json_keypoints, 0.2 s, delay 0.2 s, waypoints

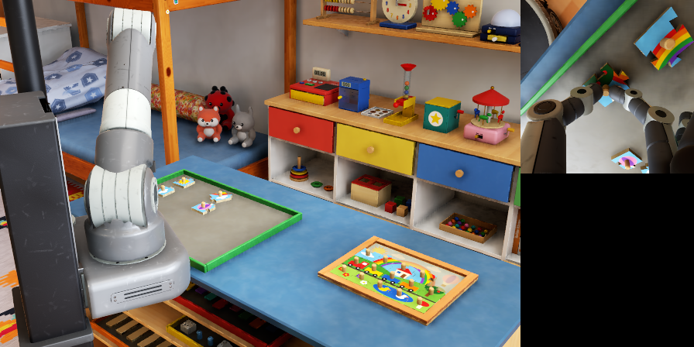R 195 572 38, 0 0 -100, 35 94 0, 6, tips 0 -18 175, 30 116 164, 0 11 177, -30 117 163. Base. Camera -130 -1078 845, 37 84 -39, 91 -40 -2
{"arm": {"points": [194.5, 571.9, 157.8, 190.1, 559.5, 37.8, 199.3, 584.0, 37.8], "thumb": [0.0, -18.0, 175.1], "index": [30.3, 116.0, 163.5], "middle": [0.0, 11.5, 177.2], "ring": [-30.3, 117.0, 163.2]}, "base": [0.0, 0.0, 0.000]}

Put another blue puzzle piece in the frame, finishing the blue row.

{"arm": {"points": [194.8, 571.2, 165.2, 191.3, 562.3, 45.1, 198.4, 581.0, 45.2], "thumb": [0.0, -7.2, 170.9], "index": [30.3, 108.0, 168.5], "middle": [0.0, -4.5, 170.1], "ring": [-30.3, 109.0, 169.2]}}
